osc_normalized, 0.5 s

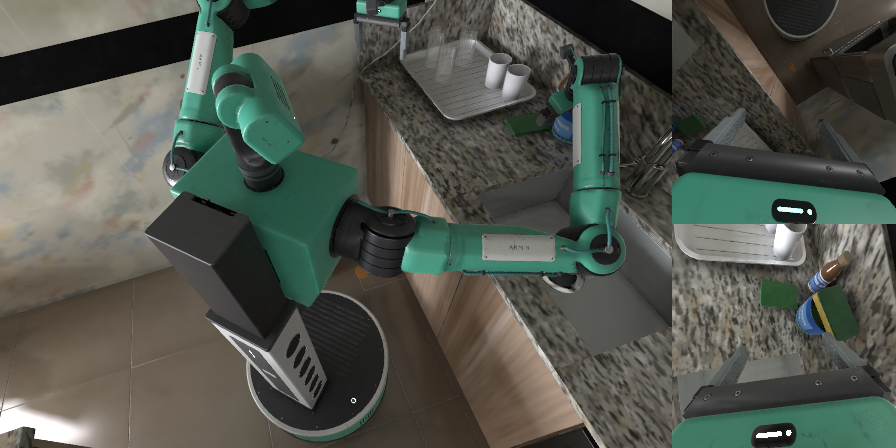R 674 -498 1107, 56 8 -83, 66 -65 38, 110. L 554 -33 1250, 0 0 -100, 0 100 0, 110. Camera -299 -399 1757, 49 34 -80, 46 -88 -9

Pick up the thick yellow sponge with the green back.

[0.589, -0.307, -0.016, -0.406, 0.246, 0.085, -1.00, -0.002, 0.002, 0.001, 0.000, 0.000, 0.000, -1.00]
